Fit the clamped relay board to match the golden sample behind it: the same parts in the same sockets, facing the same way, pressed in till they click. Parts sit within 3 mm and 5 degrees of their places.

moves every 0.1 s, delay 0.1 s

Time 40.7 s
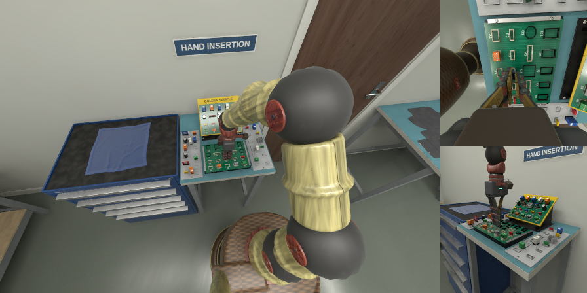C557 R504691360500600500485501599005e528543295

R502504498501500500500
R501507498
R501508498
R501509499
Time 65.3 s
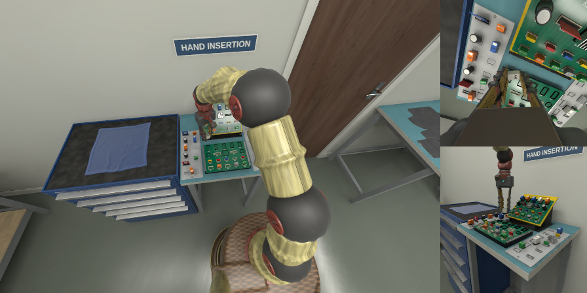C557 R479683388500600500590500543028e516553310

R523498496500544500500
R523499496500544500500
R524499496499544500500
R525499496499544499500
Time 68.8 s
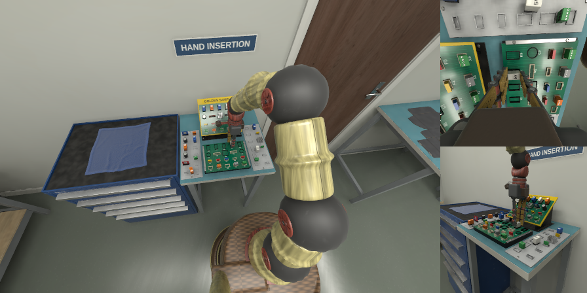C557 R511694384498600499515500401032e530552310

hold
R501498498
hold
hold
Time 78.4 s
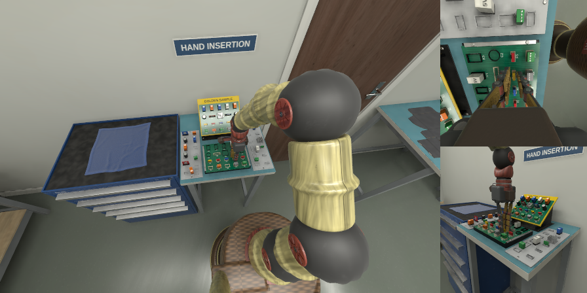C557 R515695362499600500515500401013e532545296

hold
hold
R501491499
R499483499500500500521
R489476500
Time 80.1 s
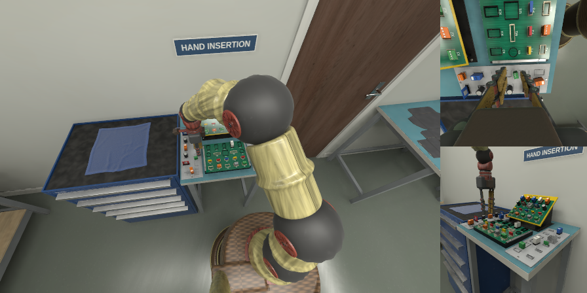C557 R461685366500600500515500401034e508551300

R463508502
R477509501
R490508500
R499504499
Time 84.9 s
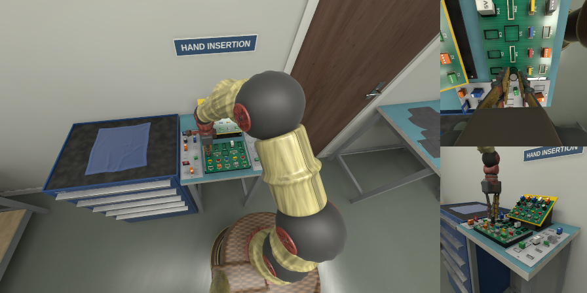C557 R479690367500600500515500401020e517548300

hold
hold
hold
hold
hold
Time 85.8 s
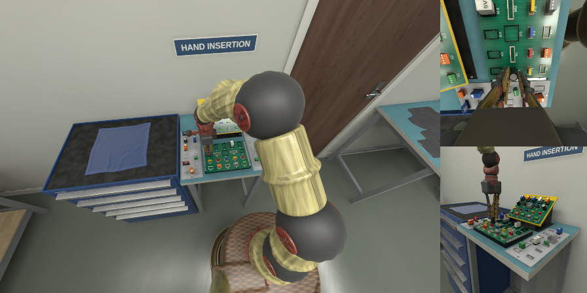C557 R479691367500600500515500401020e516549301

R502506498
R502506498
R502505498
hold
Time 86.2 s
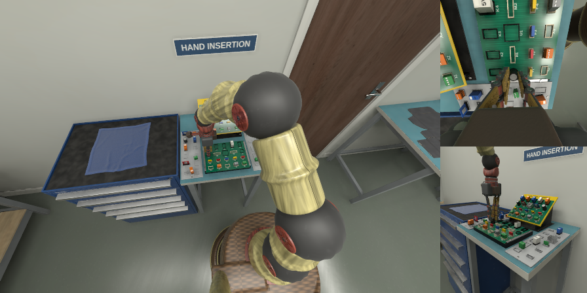C557 R479693367500600500515500401020e516550302

hold
R501502498500500499515
R501500499500500499509
R501499499500500500500
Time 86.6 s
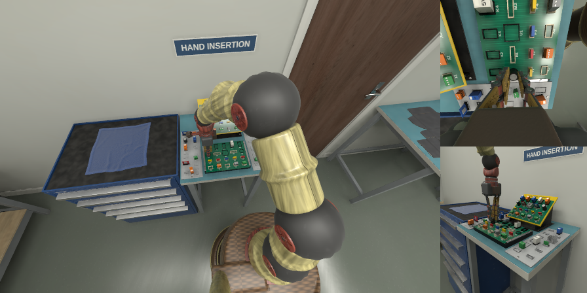C557 R479693368500600500515500401020e515550302

hold
hold
hold
hold
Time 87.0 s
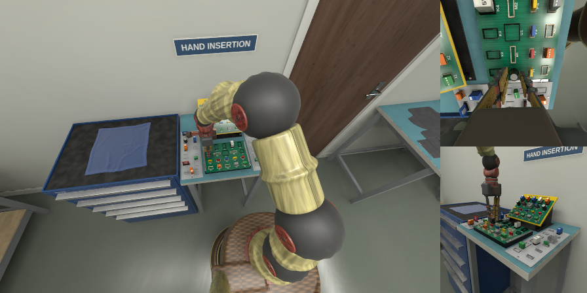C557 R479693367500600500515500401029e516550301

hold
hold
hold
R501491498
R500482499500500500505
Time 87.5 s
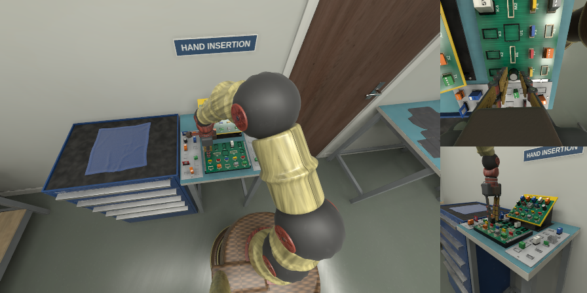C557 R479693367500600500515500401029e516549301

R495472504
R487470510
R473476519
R462487527
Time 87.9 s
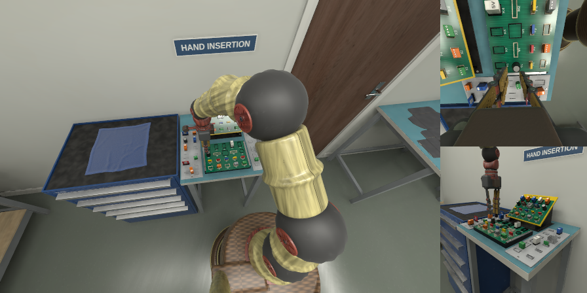C557 R473682371500600500515500401033e515548300

R455494532
R455498533
R456501531
R459504529
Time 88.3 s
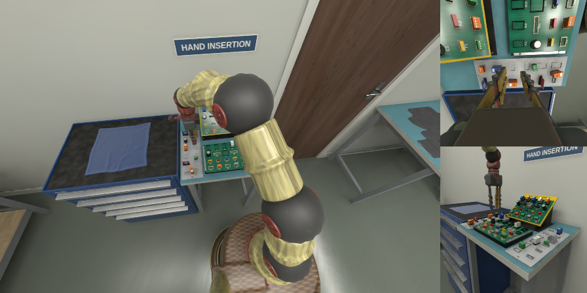C557 R455682384501600499515499401034e505556309

R465511524
R474517519
R486518510
R496513503
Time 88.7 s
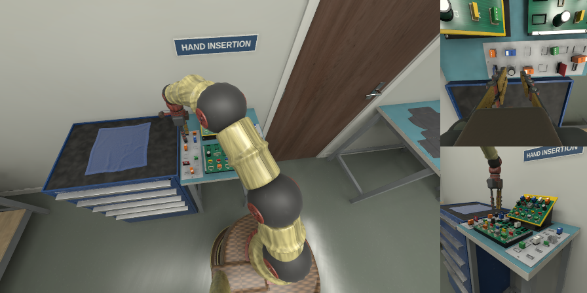C557 R443688392501600499515499401034e497566317

R501506499
hold
hold
hold
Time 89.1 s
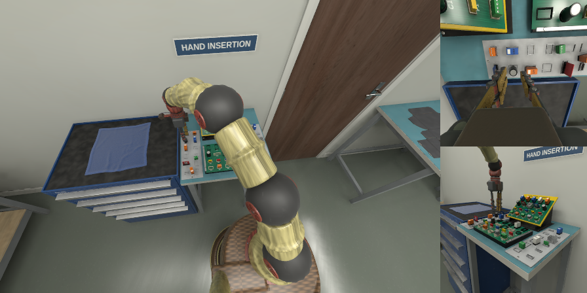C557 R443690392500600500515500401034e497567318

hold
hold
hold
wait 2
R501503498
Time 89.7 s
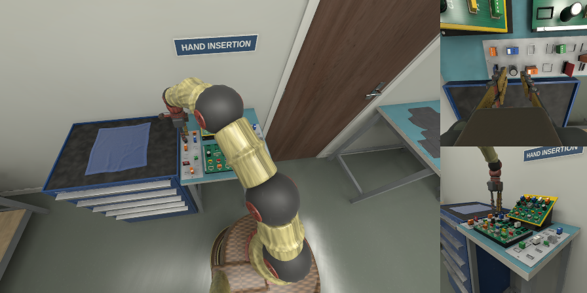C557 R443690392500600500515500401034e497567318

R501509499
R501514499500500501500
R501514499500500501477
R502510499
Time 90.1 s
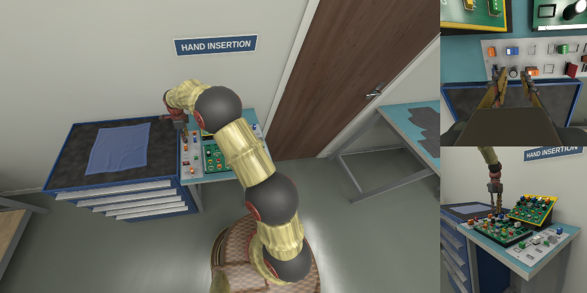C557 R443694392500600500515500401034e496569319

R502505498
hold
R501499498
hold
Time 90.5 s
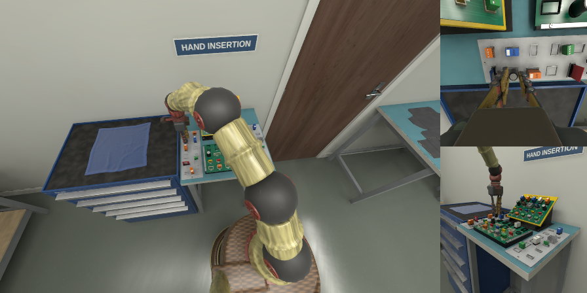C557 R443697392500600500515500401021e496570319

hold
hold
hold
R501490499
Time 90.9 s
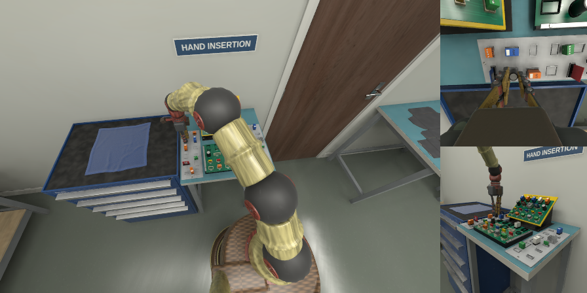C557 R443697392500600500515500401020e496570319

R504482499
R514472496
R528470492
R542472490
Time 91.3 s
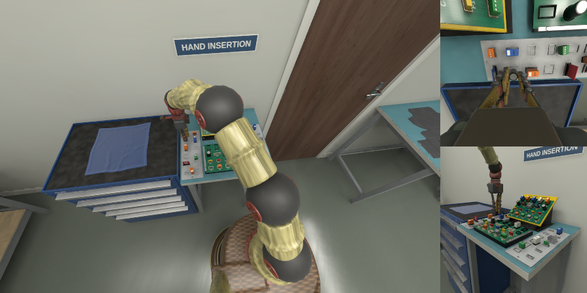C557 R446690391499600500515500401020e501564315

R553480488
R558488487
R558492486
R558495486
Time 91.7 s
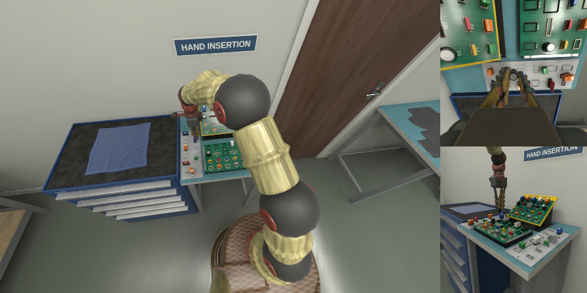C557 R466683387499600500515500401020e512554310

R558496486
R559498485
R560498486
R560500486
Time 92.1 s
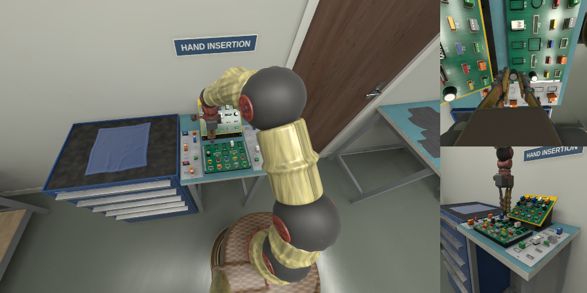C557 R489683382499600500515500401020e524548304

R559500486
R558502486500499498500
R557504486
R550508488
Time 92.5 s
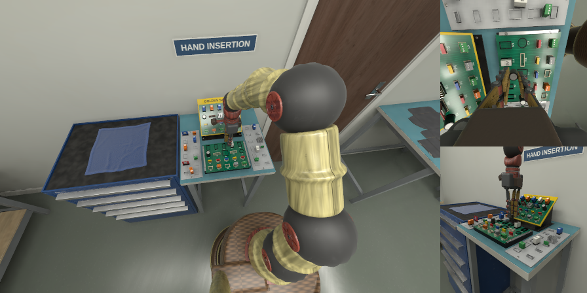C557 R512684377499600500516500401020e533545300

R540511491
R524514494
R509513498
R501507500
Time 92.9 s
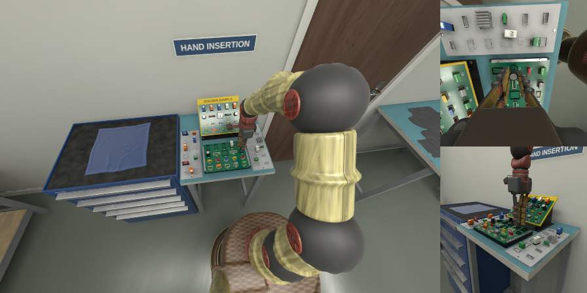C557 R525689374500600500516500401020e536546301

hold
hold
hold
hold
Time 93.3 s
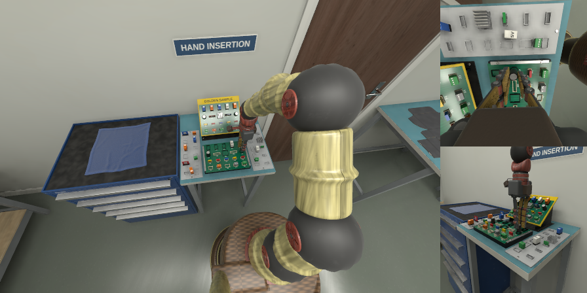C557 R525690374500600500516500401020e536546301

hold
hold
R501500500
hold
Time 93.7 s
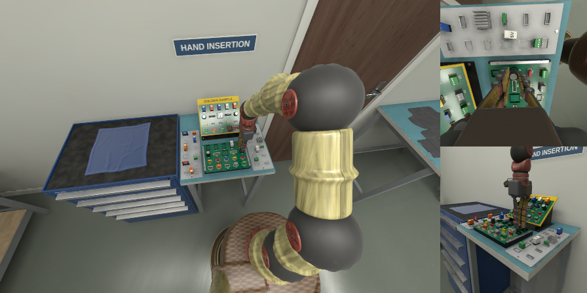C557 R525690375500600500516500401020e536546301

R501499499
hold
hold
hold
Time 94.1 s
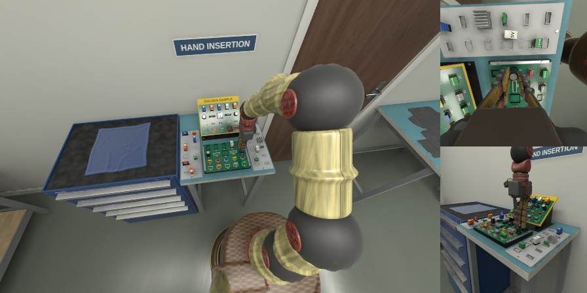C557 R525690375500600500516500401020e536546301

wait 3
R501500498500501501500
R501503497
R502505497
R502507498
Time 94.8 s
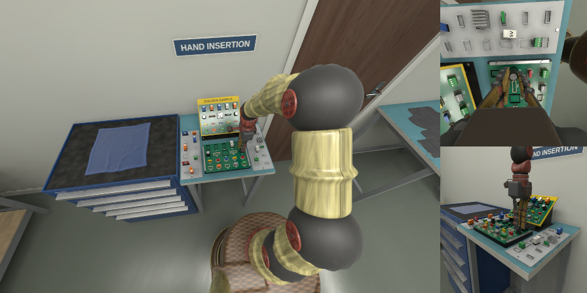C557 R525692374500600500515500401020e536547302

R501507498
R501506498
hold
R501506498
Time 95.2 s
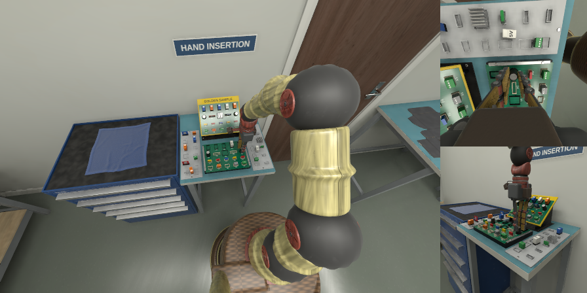C557 R525693375499600500515500401020e536547304

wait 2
R501503499500500500514
R501500499500500500509
R501499499
hold
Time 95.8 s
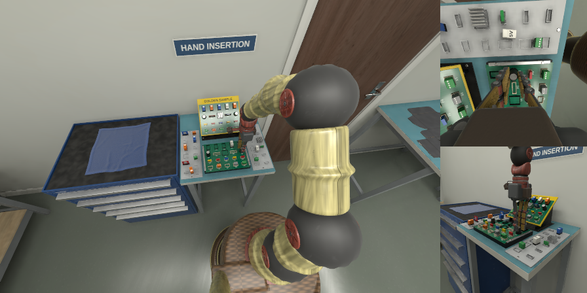C557 R525693375500600500515500401022e536547304

hold
hold
hold
hold
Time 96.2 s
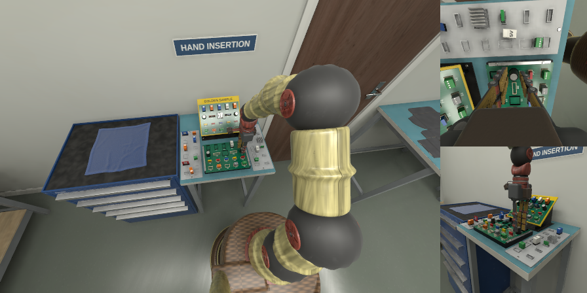C557 R525693374500600500515500401029e536547303

hold
R501491499
R502482500500500500513
R510474506
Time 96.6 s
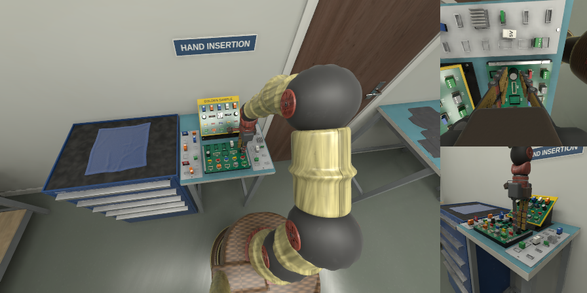C557 R525690374500600500515500401029e537546300

R520475513
R534482524
R544492531
R549501535
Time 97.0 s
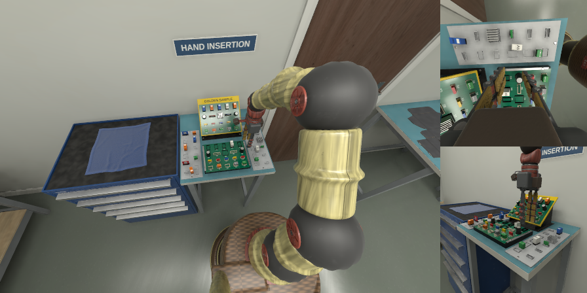C557 R537683383499600500515500401042e541546304

R548505534
R540513527
R530519520
R516519510
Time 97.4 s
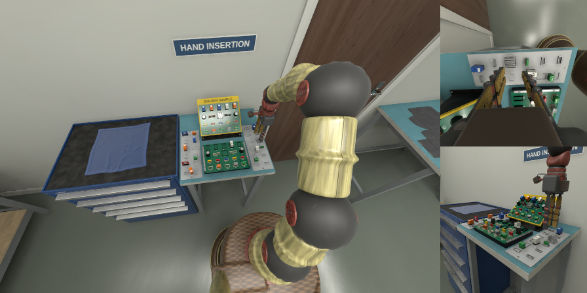C557 R552688395499600499515499401042e548553313

R506515503
R501507499
hold
hold
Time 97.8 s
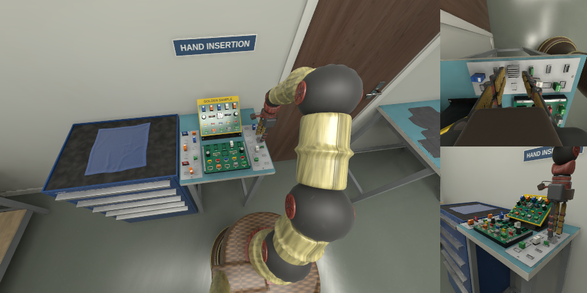C557 R554693396499600500515500401042e549555316

hold
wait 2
R499499499
hold
hold
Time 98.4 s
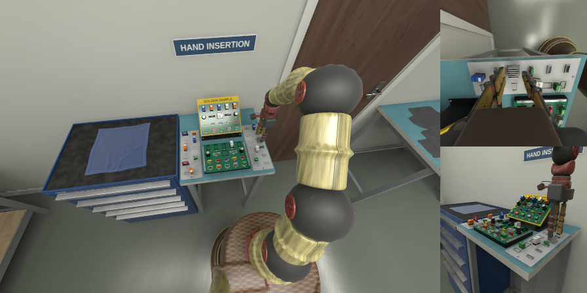C557 R554693396500600500515500401042e548555316

hold
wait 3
R500503499500500499500
R500507499
R500512499
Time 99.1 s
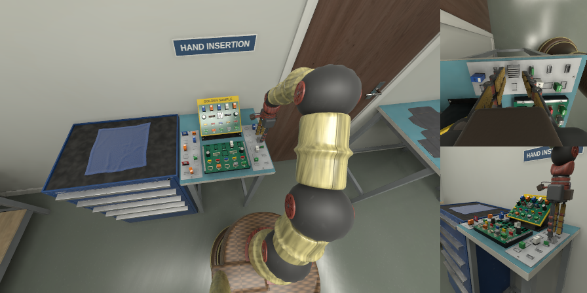C557 R554695396500600500515500401042e548556317

R500512499500500500477
R500509499
R500504499
R500500499501500500500
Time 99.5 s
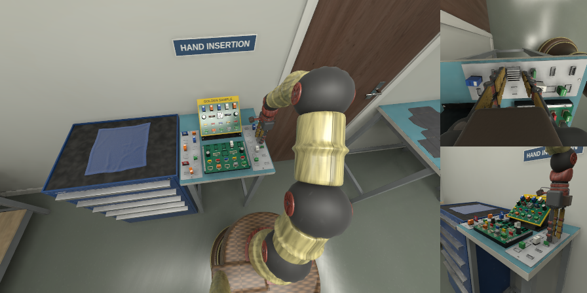C557 R554699396500600499515499401037e548558319

hold
hold
hold
hold
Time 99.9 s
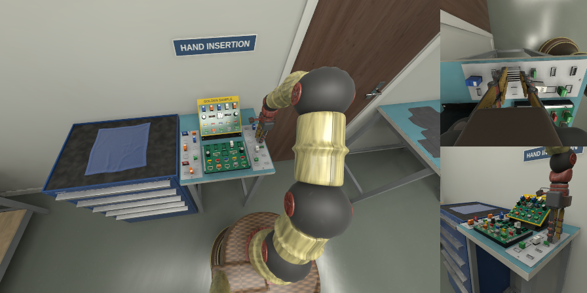C557 R554699396500600500515500401030e548558319

hold
R501491499
R499482498
R491471495
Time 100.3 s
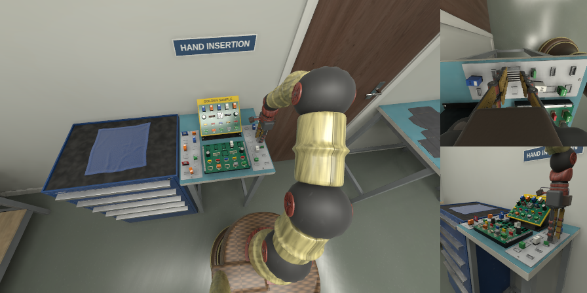C557 R554696396500600500515500401029e548556317

R480467489
R466471483
R455479478
R448488475
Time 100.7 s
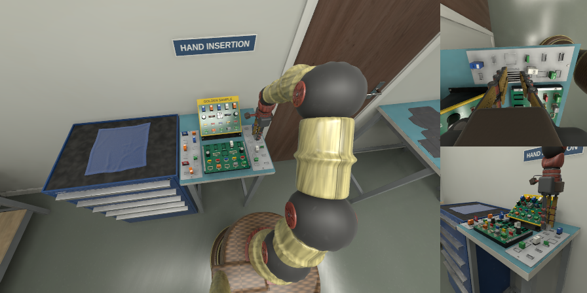C557 R542685390501600501515500401029e542549308

R447494475499500501500
R448498474
R448500474
R448501474
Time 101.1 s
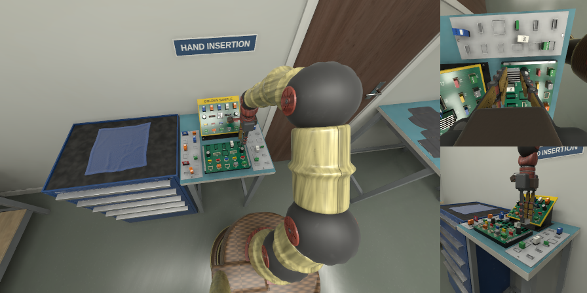C557 R521684380501600500515500401029e535546301

R449504475
R457509478
R467514483
R482515490
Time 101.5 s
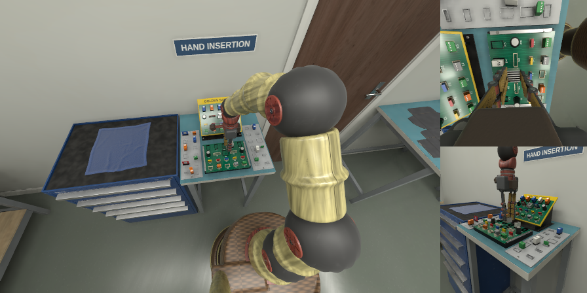C557 R504688372501600500515500401029e528546299

R494513496
R501507499
hold
hold
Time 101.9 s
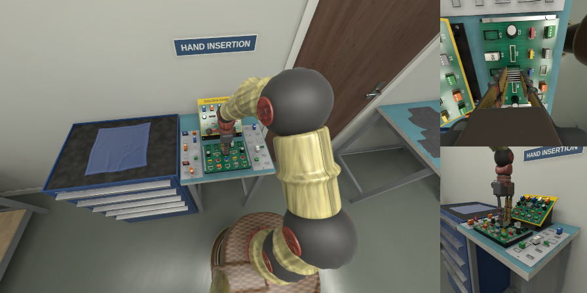C557 R502692371500600500515500401029e526547301

hold
hold
hold
hold
hold
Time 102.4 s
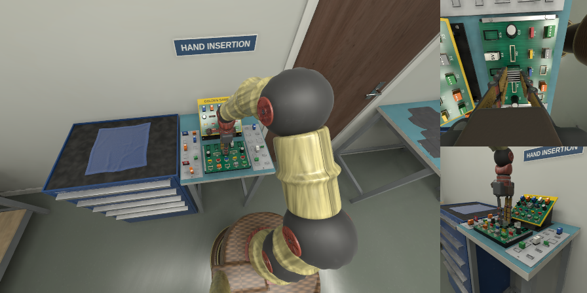C557 R502692371500600500515500401029e526547301

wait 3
R502498499
hold
Re499497506
hold
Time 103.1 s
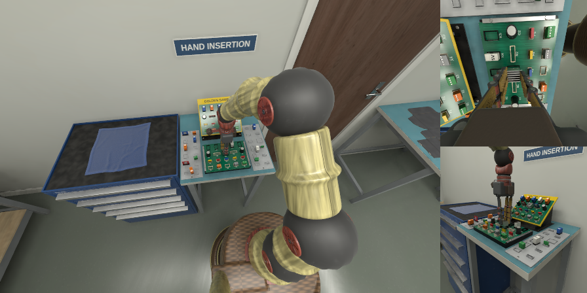C557 R502691371500600500515500401029e526547301

hold
R501501499
R501503498
R501505498
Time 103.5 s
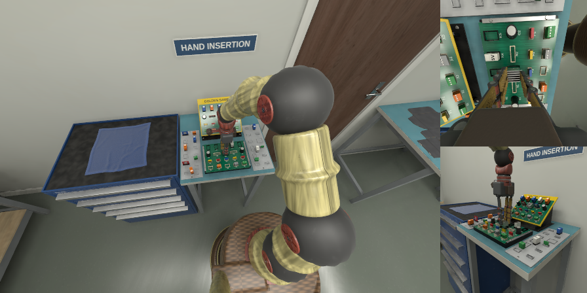C557 R502692371500600500515500401029e526547302

R501506498501500501500
R502507498
R502506498
R501506498
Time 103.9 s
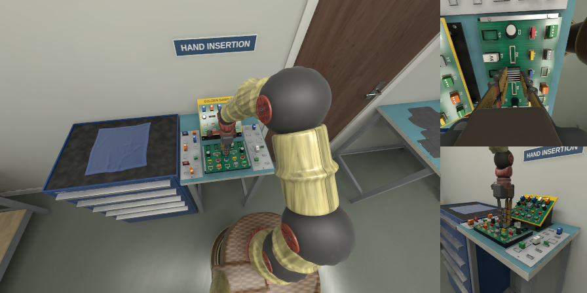C557 R502695371499600501515501401029e526548303

hold
R501503497
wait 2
R501501498499500500514
R501500499499500500508
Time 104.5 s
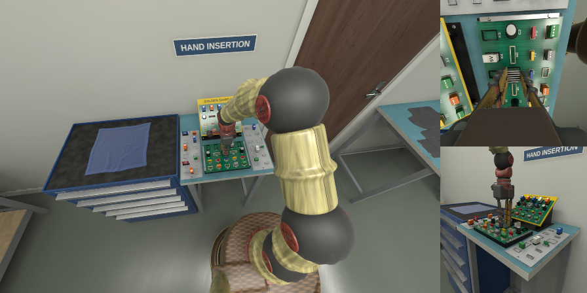C557 R502695371500600501515501401029e526548303

hold
R501499499
hold
hold
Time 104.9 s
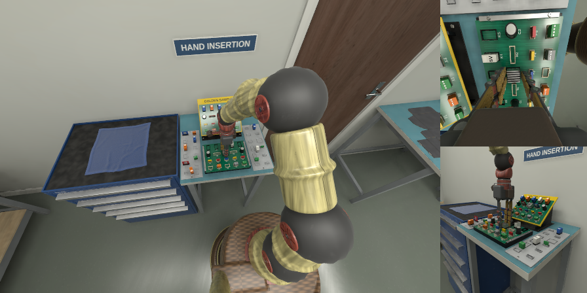C557 R502695371500600500515500401037e526548303

hold
hold
hold
R501491499
R500482499501500500479
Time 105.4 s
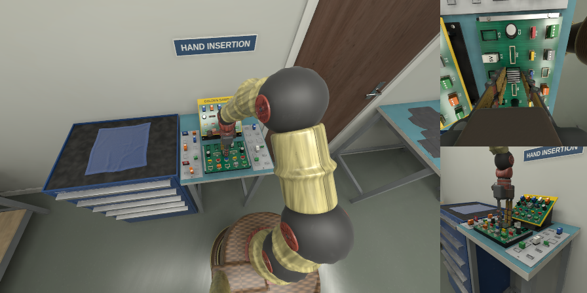C557 R502695371500600500515500401037e526548303

R495470497
R486467493
R469473489
R455485485499499500500
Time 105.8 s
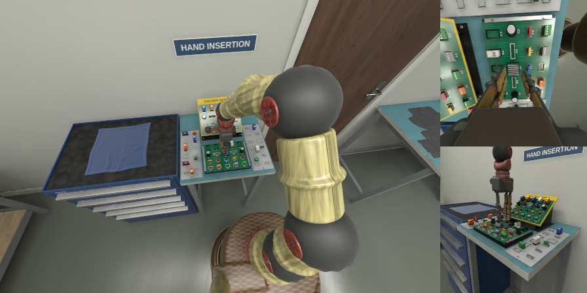C557 R498684369500600501515501401031e525543295

R446494483
R445498483
R445499482
R446499481
